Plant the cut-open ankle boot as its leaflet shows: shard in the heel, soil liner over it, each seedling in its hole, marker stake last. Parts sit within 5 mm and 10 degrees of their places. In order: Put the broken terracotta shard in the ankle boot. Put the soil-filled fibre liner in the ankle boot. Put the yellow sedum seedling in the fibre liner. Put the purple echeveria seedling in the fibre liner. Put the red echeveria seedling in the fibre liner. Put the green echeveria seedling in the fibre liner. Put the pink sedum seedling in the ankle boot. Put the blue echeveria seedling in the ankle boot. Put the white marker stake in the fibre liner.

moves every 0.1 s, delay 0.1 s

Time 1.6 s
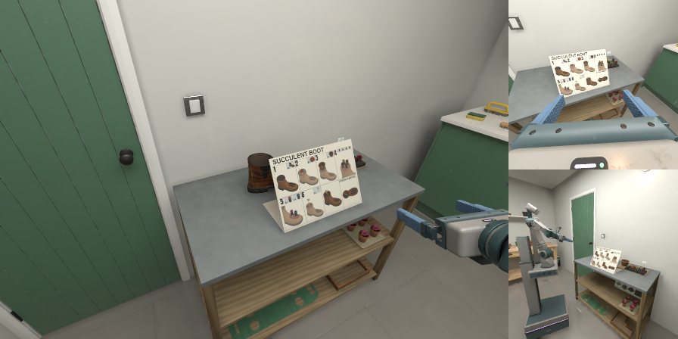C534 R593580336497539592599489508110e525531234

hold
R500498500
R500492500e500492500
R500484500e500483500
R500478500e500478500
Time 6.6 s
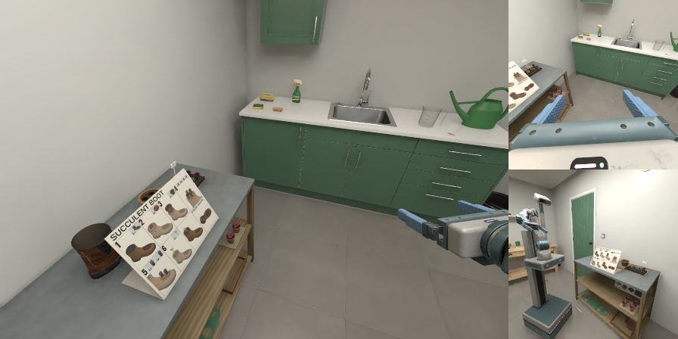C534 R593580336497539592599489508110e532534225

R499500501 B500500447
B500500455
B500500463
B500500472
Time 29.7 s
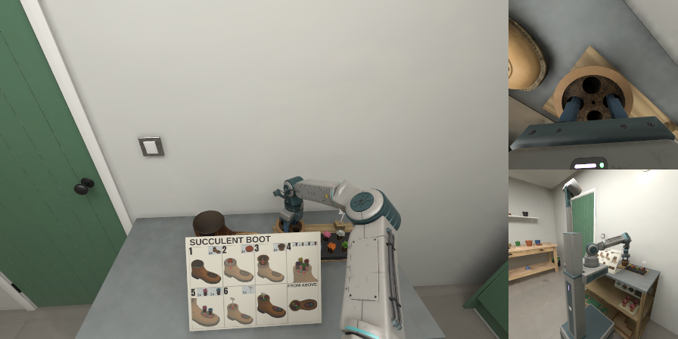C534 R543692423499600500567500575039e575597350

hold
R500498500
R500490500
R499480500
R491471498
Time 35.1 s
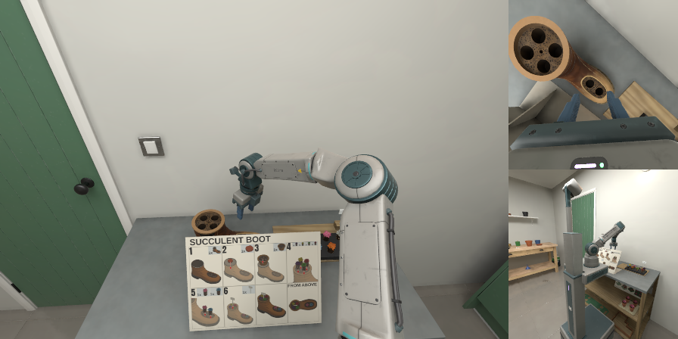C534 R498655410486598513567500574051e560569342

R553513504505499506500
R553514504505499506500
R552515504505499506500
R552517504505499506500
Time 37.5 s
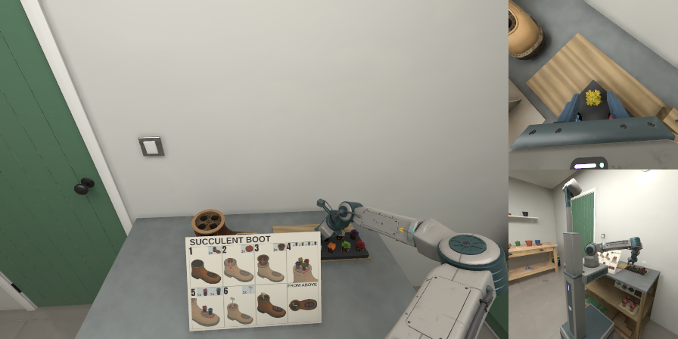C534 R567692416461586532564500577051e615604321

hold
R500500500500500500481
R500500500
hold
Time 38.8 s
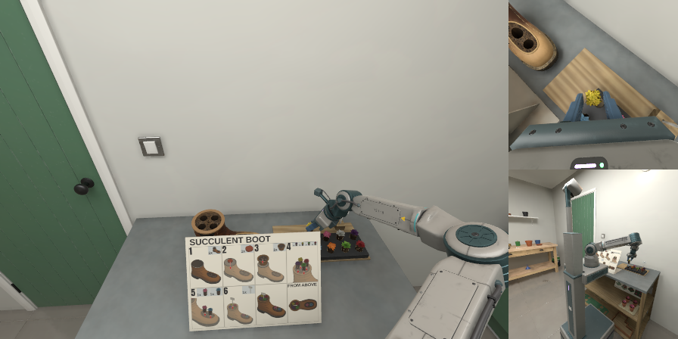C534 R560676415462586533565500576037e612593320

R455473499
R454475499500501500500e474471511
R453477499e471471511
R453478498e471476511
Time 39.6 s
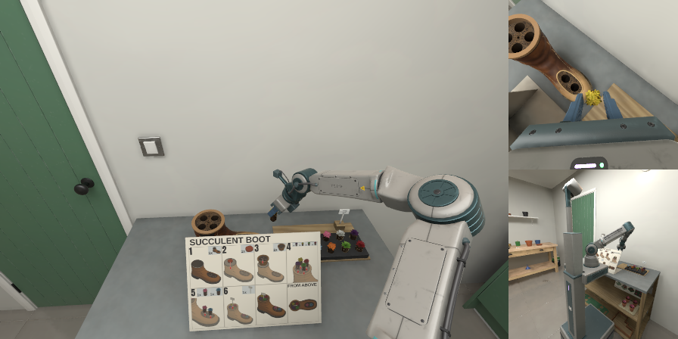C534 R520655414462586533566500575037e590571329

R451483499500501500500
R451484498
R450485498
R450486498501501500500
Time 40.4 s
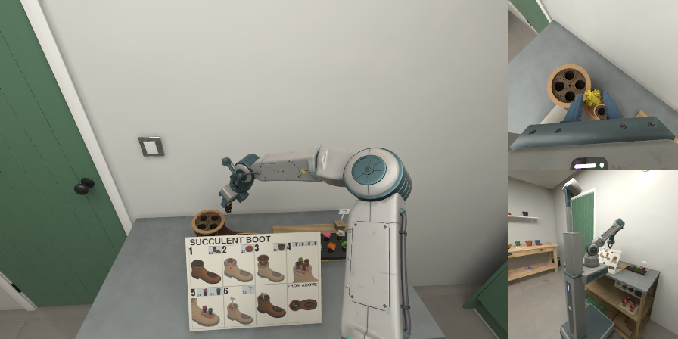C534 R476642412463586534568500574037e560562337

R453498498
R465503498
R479508499
R491506500
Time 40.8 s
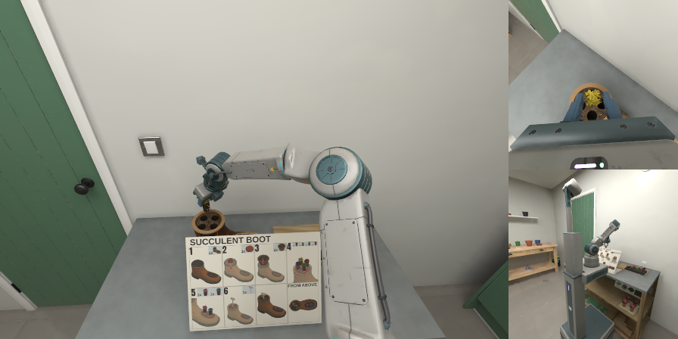C534 R458641412463587534568500573037e545564341

hold
hold
hold
R500500500
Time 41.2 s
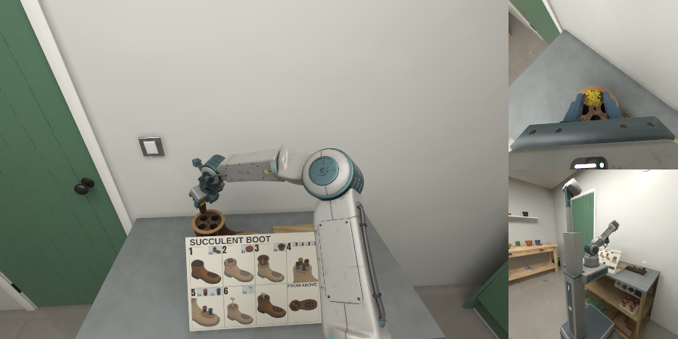C534 R455643412463586534568500573037e543565342

R500502500
R499510500
R499518500
R499521500
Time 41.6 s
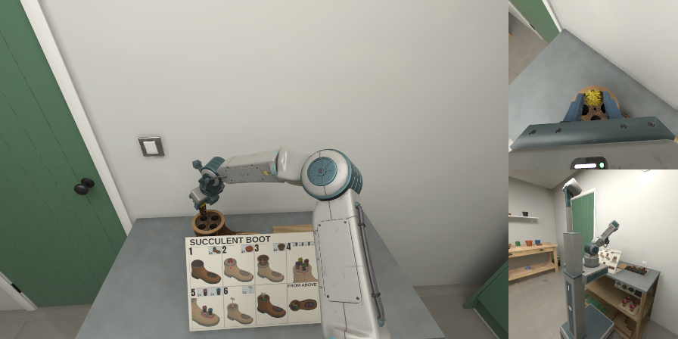C534 R454646412463586534568500573037e542566342

R500520499
R500518499
R500517500
R500516500
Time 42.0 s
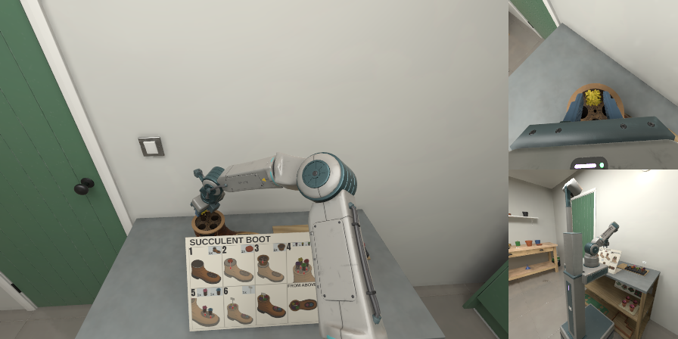C534 R454654411463586534568500573037e541569344

R500514500500500500510
R500509500500500500507
hold
hold
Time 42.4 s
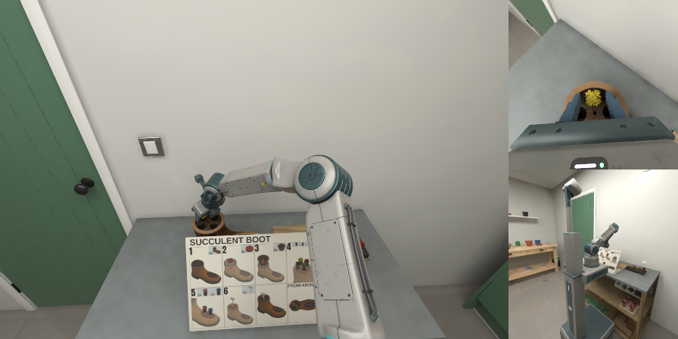C534 R454660412463586534568500573047e540571345

R500498499
R500490500
R502482500
R510481500
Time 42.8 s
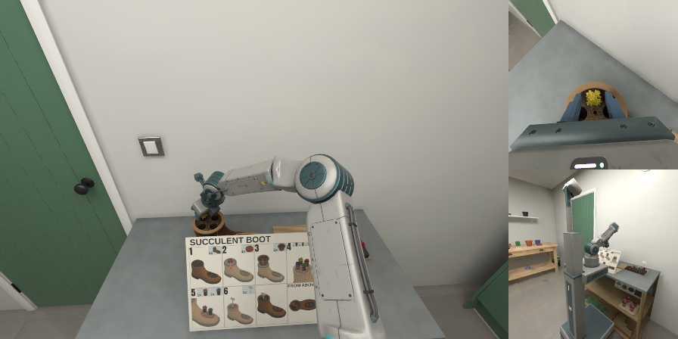C534 R454657411463586534568500573044e540570345

R520485501
R535492502500501500500
R547498502500502500500e531489489
R553502502500502500500e534491489
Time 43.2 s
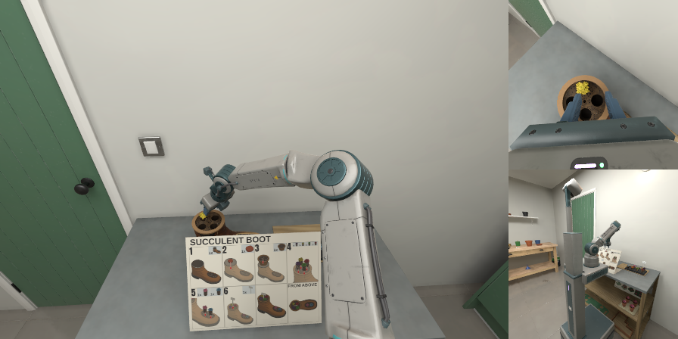C534 R465652412464586535569500572044e548566342

R554504502499502500500e536495489
R554507502499502500500e536499490
R553508502500502500500
R553508502500502500500
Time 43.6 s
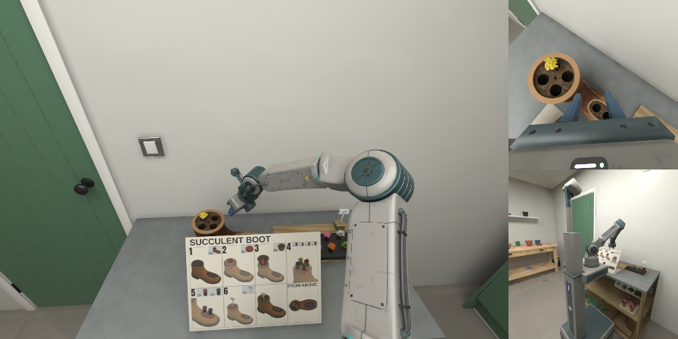C534 R489654413465587536571500570044e563564337

R553509502499502500500
R554509502499502500500
R553510502500502500503
R553510502500503499500
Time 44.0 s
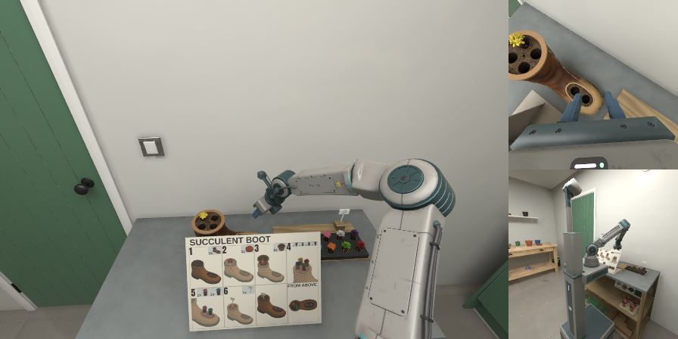C534 R512658414466587536573501568044e578566332

R553511502
R552511502500502500500
R553511502500502500500
R553511502499503500500
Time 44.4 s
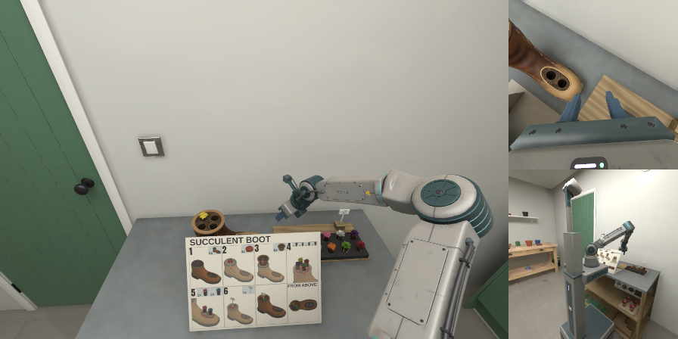C534 R532662415467587537575500566047e592571327

R552512502
R552512502500502500503
R553512502500502500500
R553512502500502500500
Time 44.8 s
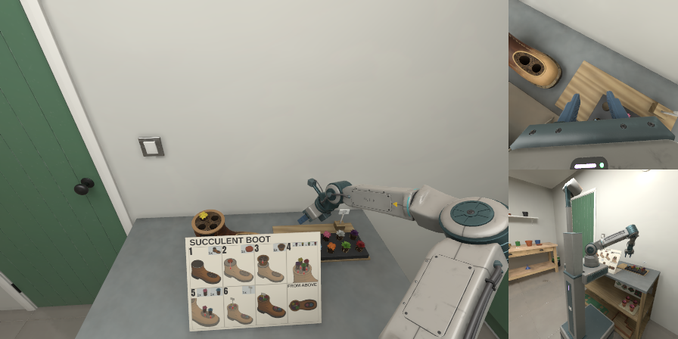C534 R558668416469587538578500563050e605579321

R552513502500503500500
R552513502
R552513502500502499500
R552514502500503499500
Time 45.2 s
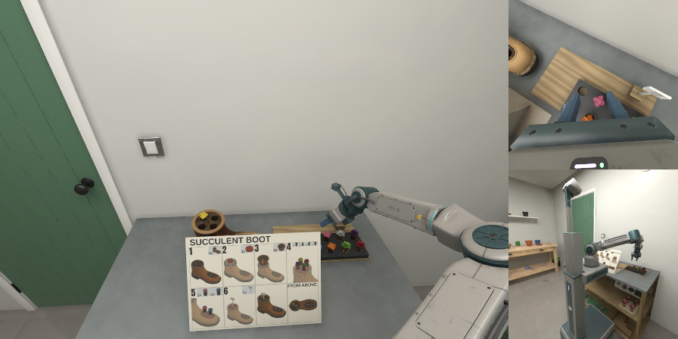C534 R581673417470587539580500560050e615589315

R551515502
R550515502500502500500
R547515502
R536513501
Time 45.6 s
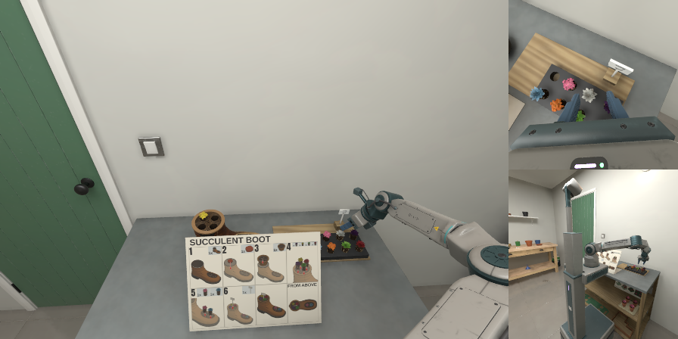C534 R603679418472587540582500558050e621599311

R524511501
R512506501
hold
hold
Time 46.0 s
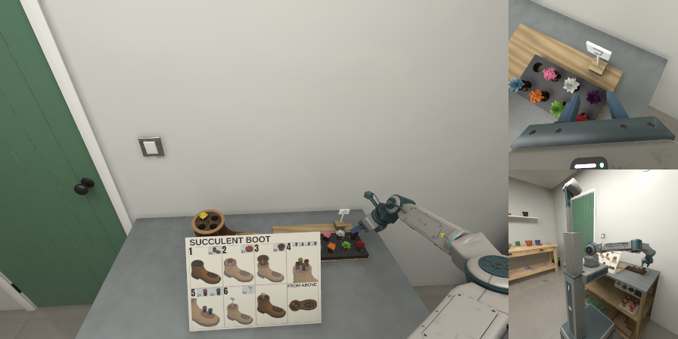C534 R612683418472587540582500557050e622607311

hold
hold
R500509500
R499518500
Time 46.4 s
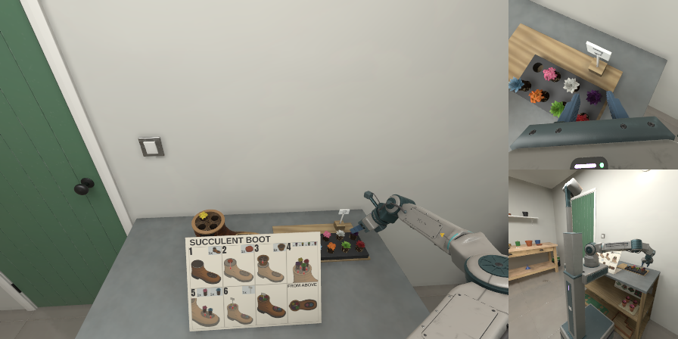C534 R612683418472587540582500557050e622606311

R499522500
R500519500
R500511500e498502504
Re499500502
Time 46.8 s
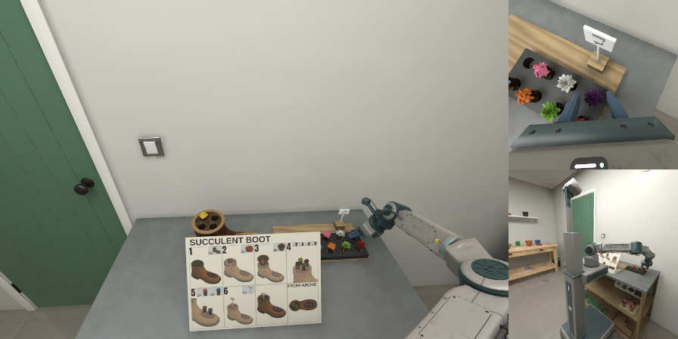C534 R612692418472587540582500557050e622611312

hold
R500500499500500500482
hold
hold
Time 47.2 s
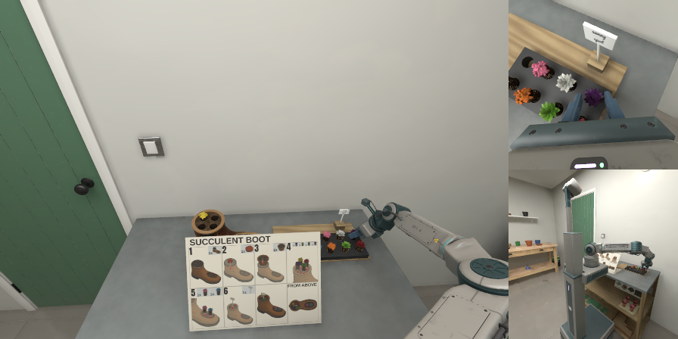C534 R612692418472587540582500557038e622611312

hold
R500498500
R500489500
R499477500
R494464499
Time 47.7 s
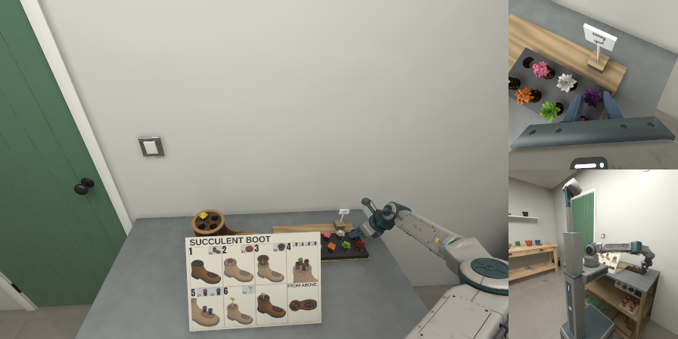C534 R612692418472587540582500557038e622610312

R487455498
R476454497499499500500
R465458497499498500500
R457465496500497500500
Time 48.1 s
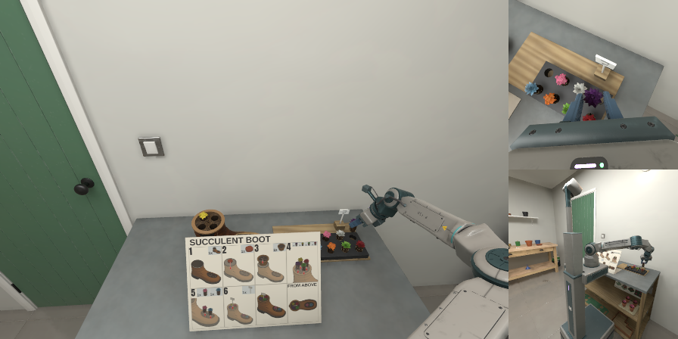C534 R606673417472587540582500558038e621598310

R453470495500497501500
R451474494500498501500e486469501
R450477495500498500500
R448480494500498500500
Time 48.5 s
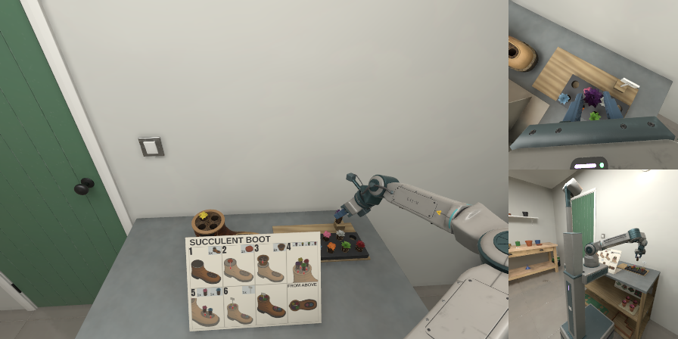C534 R589661415471587539580500560038e616584309

R447483494500497500500
R447485494
R446486494500498500500
R446487494500498500500
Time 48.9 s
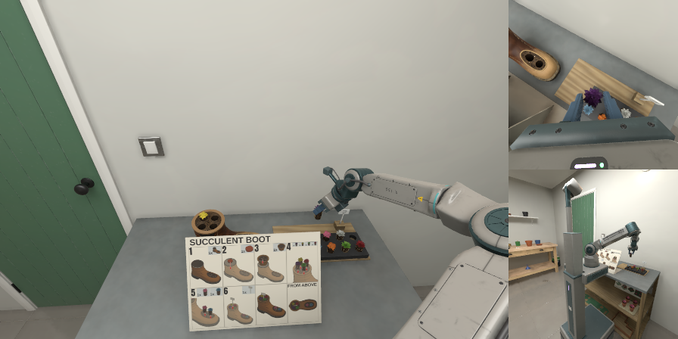C534 R566653413470587538578500563038e608573312

R446488495500497501500
R446489495500497501500
R445490494500498500500
R445492493500498500500
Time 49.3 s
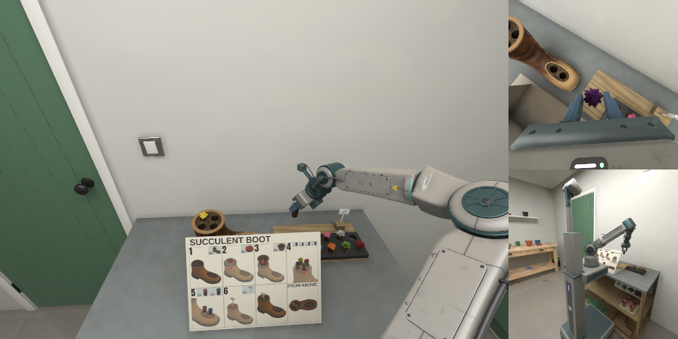C534 R543647410468587537575500566038e598565316

R445493494500498500500
R445493494500498500500
R445494494500498500500
R445495494500497500500e464489513
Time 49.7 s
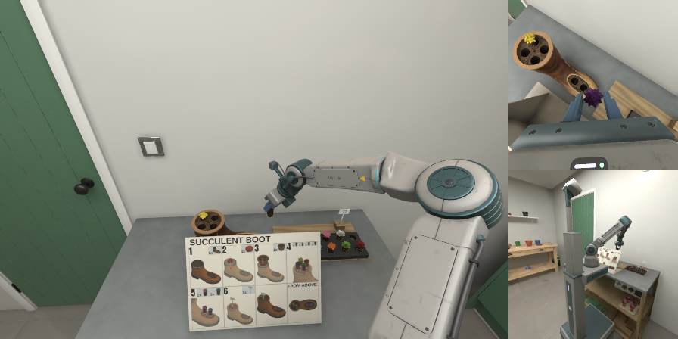C534 R516643407467587535573500568038e584559322

R445495494e463491513
R445496494501498500500e464494513
R445497494501498500500e464497513
R445497494500498500500e463500513
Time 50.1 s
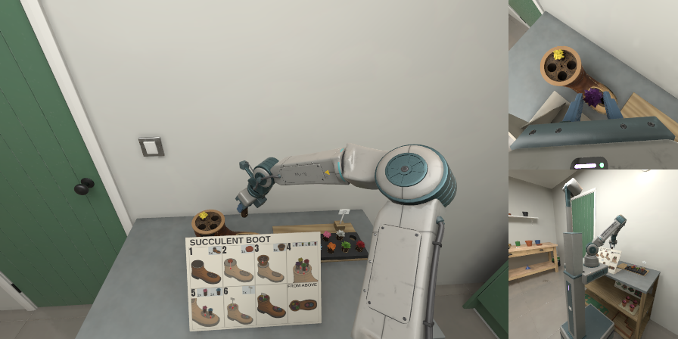C534 R495642405466588534571500570038e569555328

R445498494500498500500e462502512
R445500494500498500500e462503512
R448502494
R460504496
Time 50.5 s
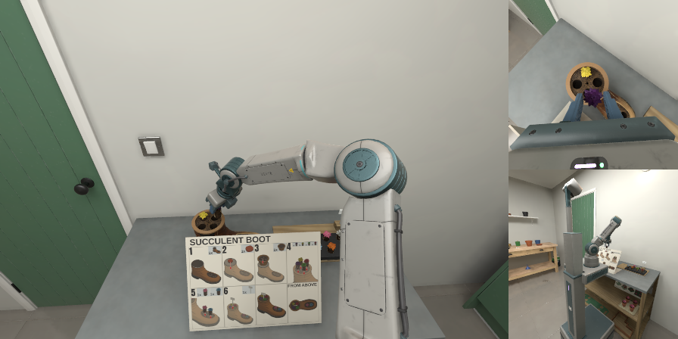C534 R468641402465588533569500573038e553556333

R473504497
R487502498
hold
hold
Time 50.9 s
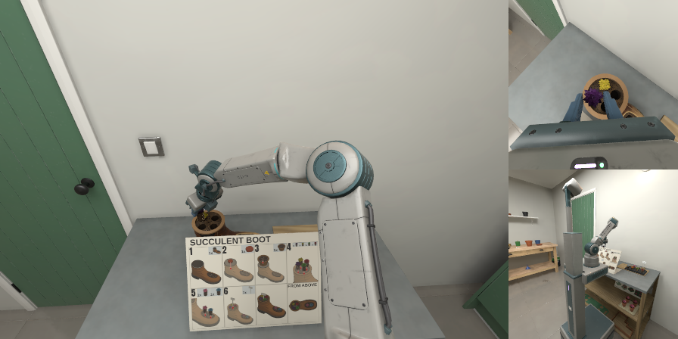C534 R455643400465588533568500573038e543558336

hold
R500500500
hold
R500501500
R499510500
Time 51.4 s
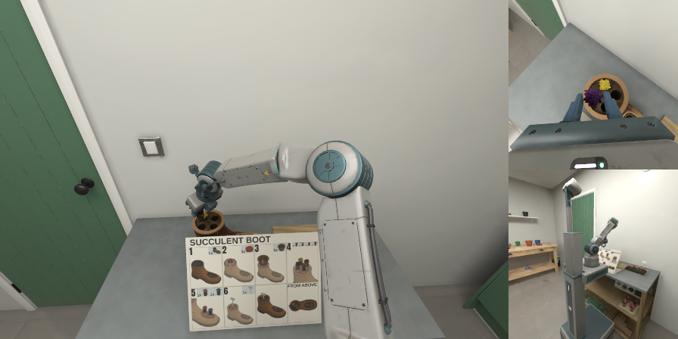C534 R455643400465588533568500573038e543558336

R499519501
R499522501
R500521500
R500519499
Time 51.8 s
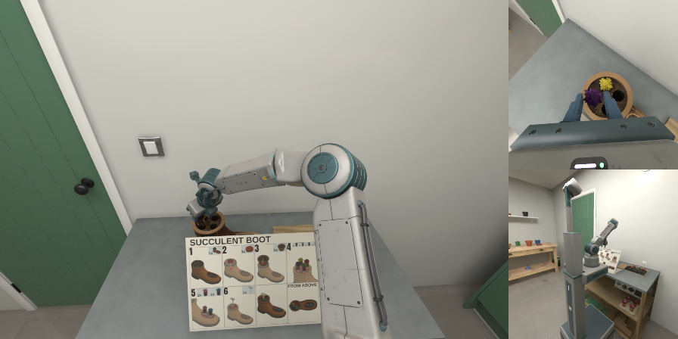C534 R454651401464588533568501573038e541560338

R500517500
R501516501
R501515500501500500510
R500509499501500500506
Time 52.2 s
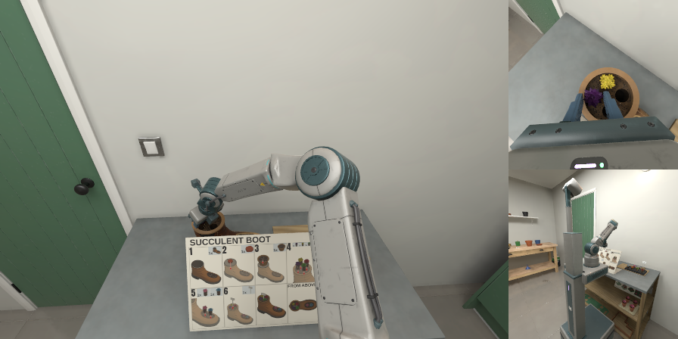C534 R454658401464587533568500573040e539563340

R500501499
R500491500
R502483501
R509482500
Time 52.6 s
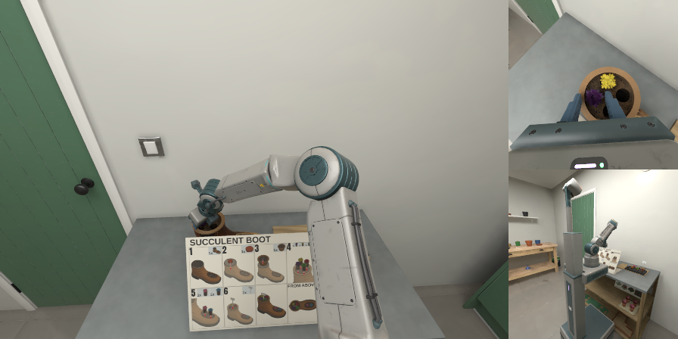C534 R454657401464587534568500573044e539563340

R519485500
R533487500499500500500
R546488501499501500500
R553490501
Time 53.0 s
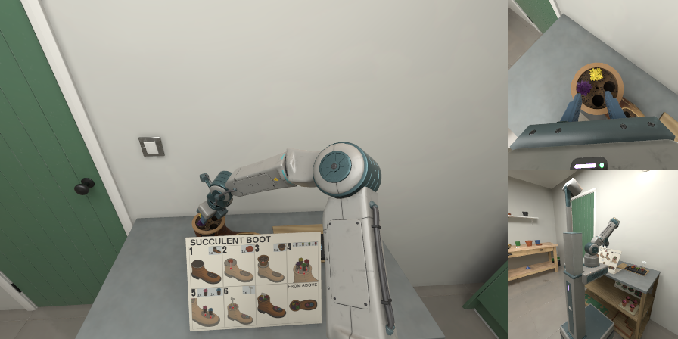C534 R465651401465587533569500573044e547559337

R555491500500501500500
R555492500500502500500
R555493500
R554495501499501500500
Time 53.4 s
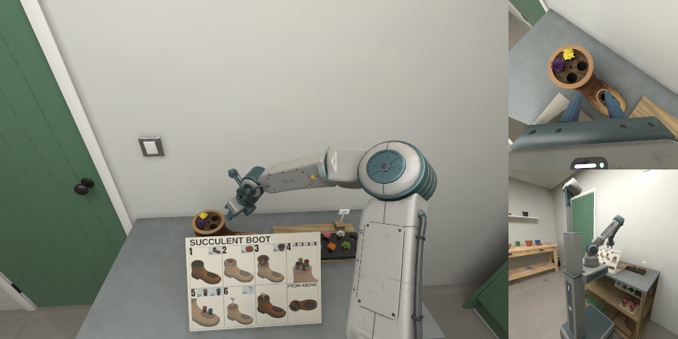C534 R489647401466587535570500571044e564555329

R555496501499502500500
R555496501
R555496501500501500503
R555498501499502500500
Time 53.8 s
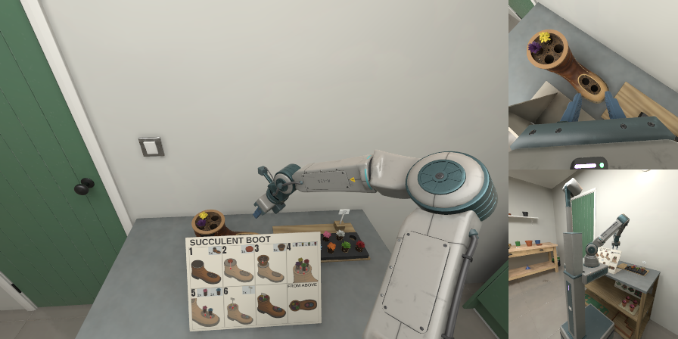C534 R513645402466587535572500570044e581556321

R555500500
R555500500500502500500
R556501501500502500500
R556502501
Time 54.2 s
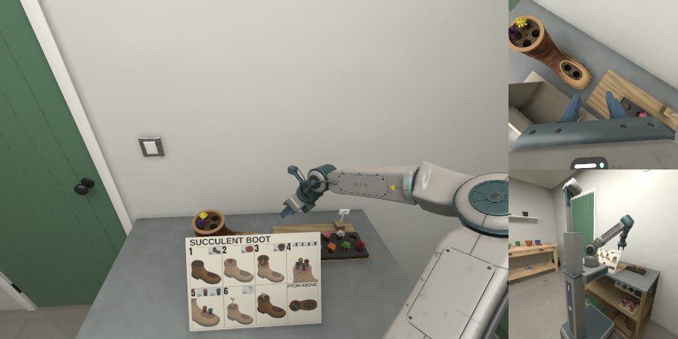C534 R534644402467588535573500568047e596560312

R555504501499501500500e524514482
R554506500500502500500e522514483
R554507501500502499503
R555509501
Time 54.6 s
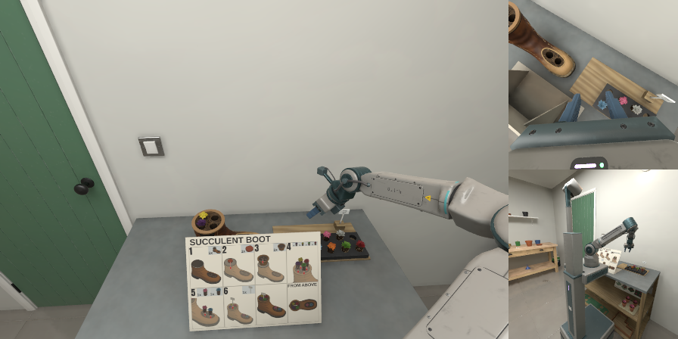C534 R561646402468588536575500566048e608566304

R554511501500502500500
R553514500500502500500
R552517500499502500500
R551522501
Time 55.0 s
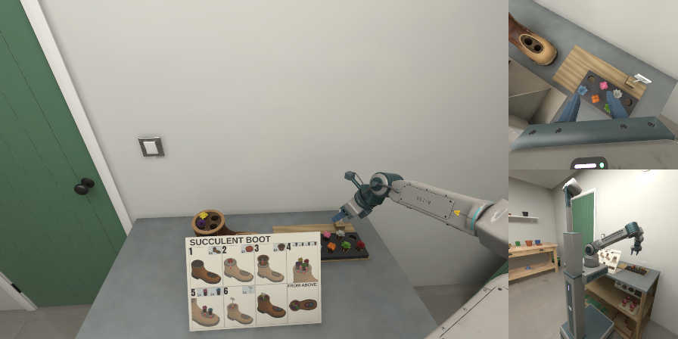C534 R582650402469588537577500564050e617575299

R548526501500502500500
R544531501
R539537500500502499500
R530543500
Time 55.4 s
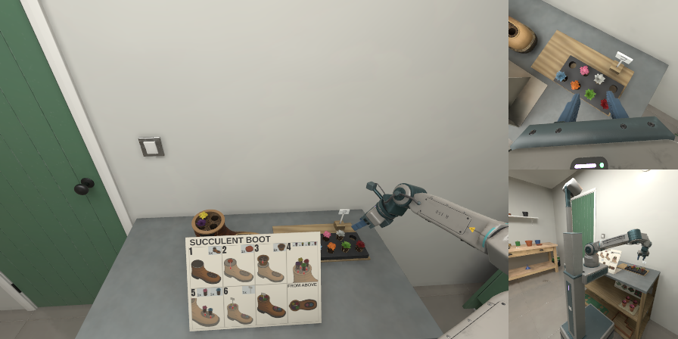C534 R605664403470588537578501562050e624587297

R521545500
R512538501
R505528500
R501514500
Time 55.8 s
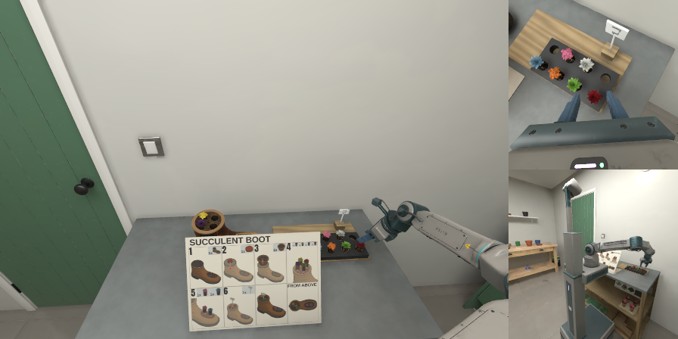C534 R613681403470588537579501562050e627600298

hold
R500500500
hold
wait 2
R499508500
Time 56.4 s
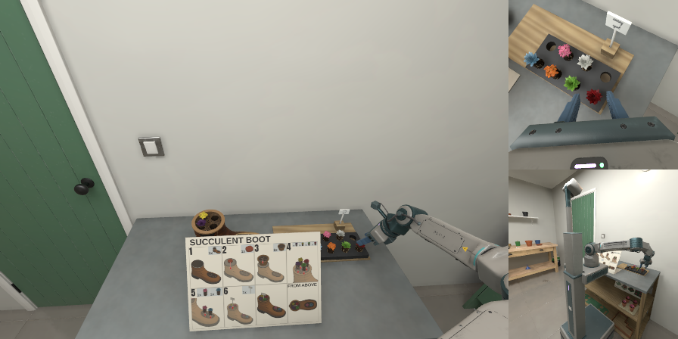C534 R613683403471588537579500562050e627602299

R499517501
R499521501
R500518500
R500511499
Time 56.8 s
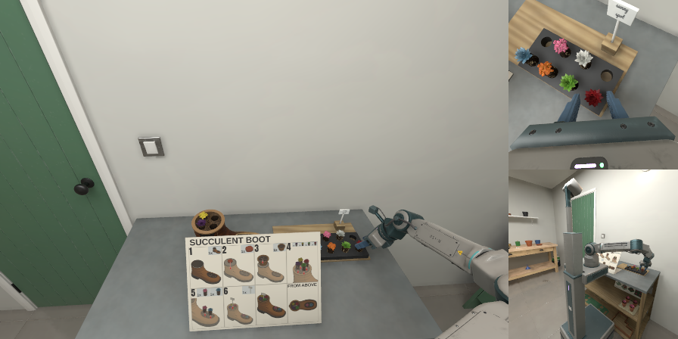C534 R613690403471588537579500562050e628605300

hold
hold
R500500500500500500482
R500500500
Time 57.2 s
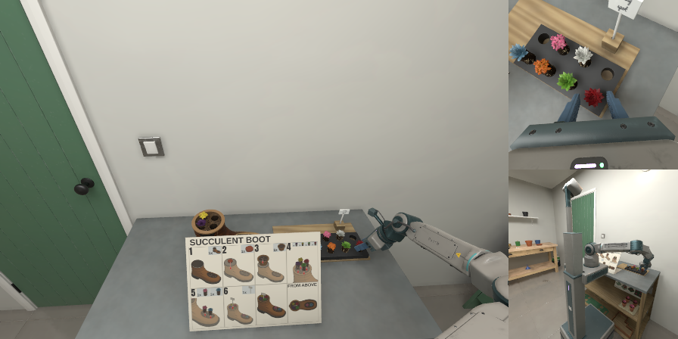C534 R613692403471588537579500562047e628607300

hold
hold
R500498500
R500490500
R499480500
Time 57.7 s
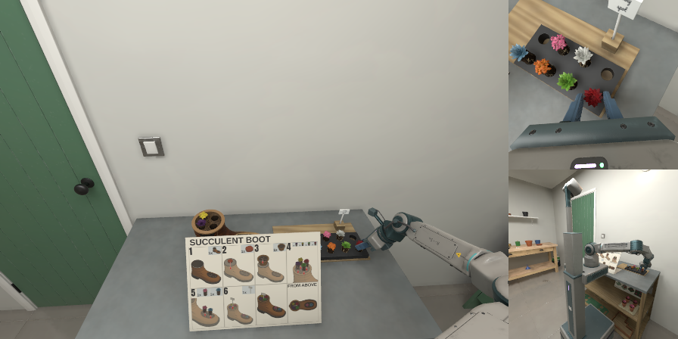C534 R613691403471588537579500562038e628607300

R495466500
R490457501
R480455502500499500500
R470459502500498500500e490468501
